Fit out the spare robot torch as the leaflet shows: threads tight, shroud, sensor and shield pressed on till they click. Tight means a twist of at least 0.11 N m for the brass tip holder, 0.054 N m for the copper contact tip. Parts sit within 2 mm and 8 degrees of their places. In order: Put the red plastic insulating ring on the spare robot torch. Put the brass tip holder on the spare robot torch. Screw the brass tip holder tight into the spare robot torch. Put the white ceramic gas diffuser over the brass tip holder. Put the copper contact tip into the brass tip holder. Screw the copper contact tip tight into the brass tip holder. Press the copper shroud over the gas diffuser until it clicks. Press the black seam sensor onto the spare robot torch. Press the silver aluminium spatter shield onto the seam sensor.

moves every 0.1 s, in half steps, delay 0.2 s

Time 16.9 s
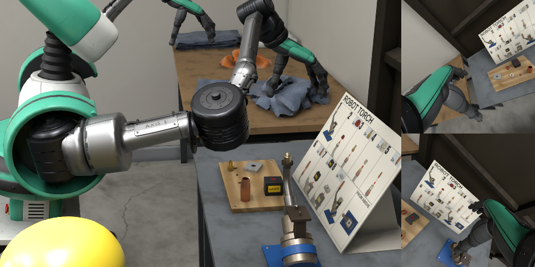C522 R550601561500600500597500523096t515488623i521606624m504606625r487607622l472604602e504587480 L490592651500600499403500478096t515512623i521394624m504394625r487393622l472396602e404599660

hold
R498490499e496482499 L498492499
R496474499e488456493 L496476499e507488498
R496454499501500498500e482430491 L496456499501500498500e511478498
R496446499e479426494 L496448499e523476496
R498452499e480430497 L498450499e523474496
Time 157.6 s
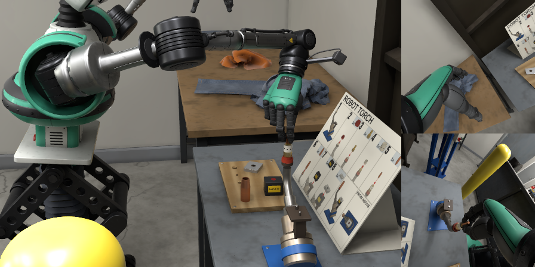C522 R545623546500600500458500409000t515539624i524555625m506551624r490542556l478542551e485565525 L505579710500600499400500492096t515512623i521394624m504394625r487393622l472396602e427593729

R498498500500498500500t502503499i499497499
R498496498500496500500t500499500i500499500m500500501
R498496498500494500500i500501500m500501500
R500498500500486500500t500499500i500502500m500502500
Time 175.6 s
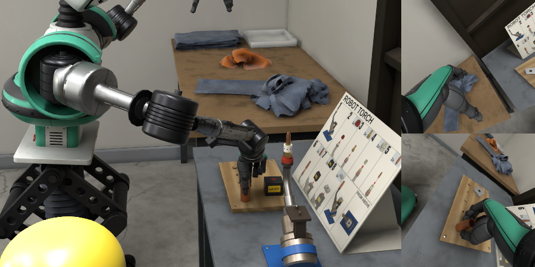C522 R525680593500600500509500600024t515525625i524562626m506564626r490541566l478540559e480597507 L505579710500600499400500492096t515512623i521394624m504394625r487393622l472396602e427593729

R500496500t501509498i499496499r500500497l501500497
R500484500t501511498i499495499m499495498r500500497
R500468500i499494498m499494497l501500498
R502444498t501512497m500493497r500500497l500500498
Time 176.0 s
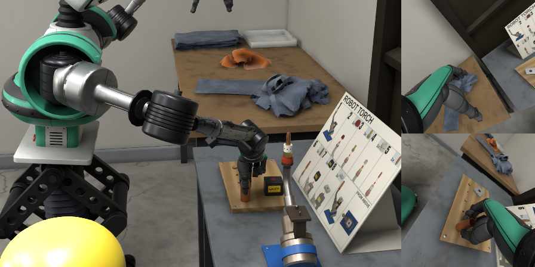C522 R525680593500600500509500600021t515527624i523563625m507563625r490540563l479540557e480597507 L505579710500600499400500492096t515512623i521394624m504394625r487393622l472396602e427593729

R503426495l500500498
R506404489t501514496i499493498r500501497l500500498e488456480
R507390482t501515496m499492498r500501497l500501498e483450477
R513378471500502502500t501517495i499492498m499491497l500501498e479452473
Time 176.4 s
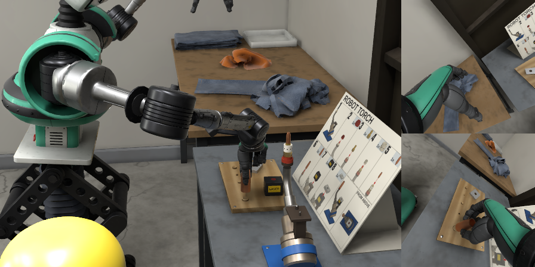C522 R525672592500600500509500600020t515527624i523563625m506562625r490540560l479540555e479593505 L505580710500600499400500492096t515512623i521394624m504394625r487393622l472396602e427593729

R517374460r500501498e474458472
R523374447500502500500l500501499e472462473
R525376440498502500500r500501499l500501499e476466478
R529386429498502502500e476470480
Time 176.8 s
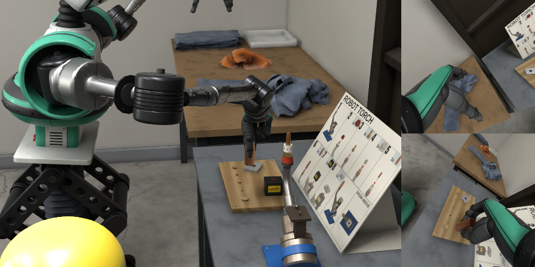C522 R528647587500600500510500600019t515528624i524563625m506562625r490541557l478541552e475584500 L505580710500600499400500492096t515512623i521394624m504394625r487393622l472396602e427593729

R534392422498502502500e479474484
R539398413500502502500e484476489
R541408407e489482494
R543422402500502500500e493486497
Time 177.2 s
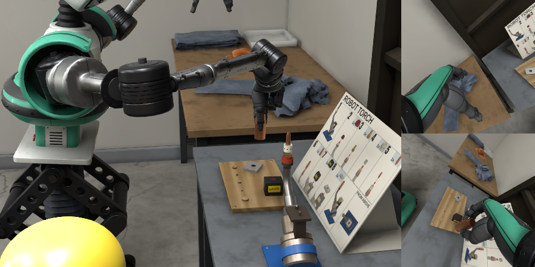C522 R533624573500600500511500599019t515528624i524563625m506562625r490542556l478542551e470578495 L505579710500600499400500492096t515512623i521394624m504394625r487393622l472396602e427593729

R541444403e498486502
R535474414
R528504432
R517534460
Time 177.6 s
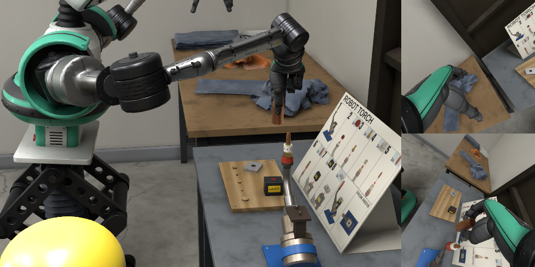C522 R542608555500600501512499599019t515528624i524563625m506562625r490542556l478542551e468575494 L505579710500600499400500492096t515512623i521394624m504394625r487393622l472396602e427593729

R507546484
R502542498498500500500
R500530500
R498516500
